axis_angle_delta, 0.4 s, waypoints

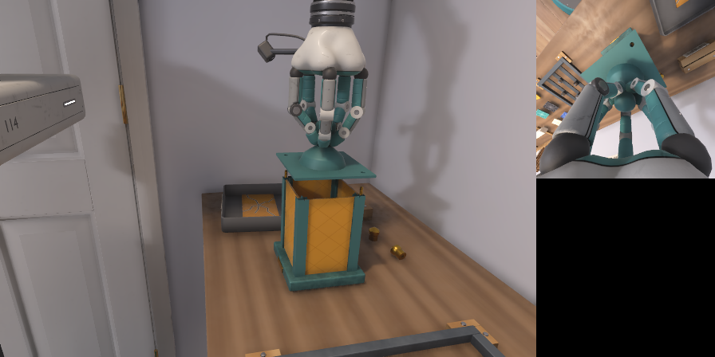R 549 14 231, 0 0 -100, 100 0 0, 11, tips 0 -12 146, 11 -3 146, 8 11 146, -9 13 147, -14 -5 147. Base. Camera 369 -463 342, 19 92 -34, 98 -19 1

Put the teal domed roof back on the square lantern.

position: -0.1 0.1 -1.5; rotation: -0.76 -0.61 -0.22 1.6; gripper: 2.1; thumb: -0.1 2.5 -1.7; index: -3.3 1.0 -2.8; middle: -2.1 -2.7 -2.7; ring: 2.0 -3.2 -3.0; little: 3.4 1.2 -2.8
